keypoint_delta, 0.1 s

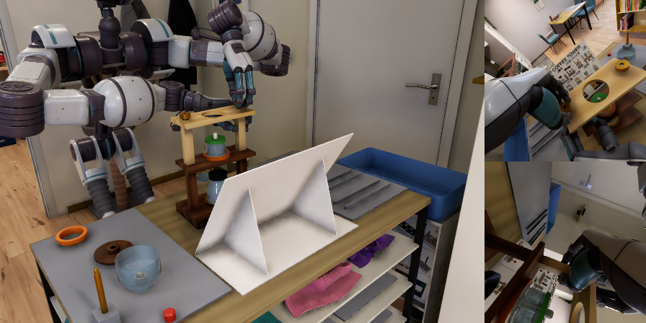R -21 340 1114, 56 25 -79, 82 0 58, 18, tips 22 38 152, 30 75 154, 6 76 155. L -18 260 1109, 1 100 1, -44 -1 90, 20, tips 22 -38 152, 34 -79 154, 9 -78 154. Base. Camera 588, -1 38 93, 100 3 0

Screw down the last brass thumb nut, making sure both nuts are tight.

R500501499511500509487500492t506533487i499476490m500488495 L502500500515501485481500509t503467487i498515495m499514493 B500500500
